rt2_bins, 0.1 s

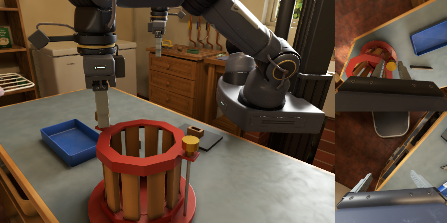R 444 -37 1022, 0 0 -100, 0 100 0, 110. L 526 541 989, 0 0 -100, 32 -95 0, 38. Base. Camera 402 954 1180, 0 -92 -40, -100 -1 3

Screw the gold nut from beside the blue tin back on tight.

0 128 128 128 128 128 128 0 128 127 128 129 128 124 217 128 128 128
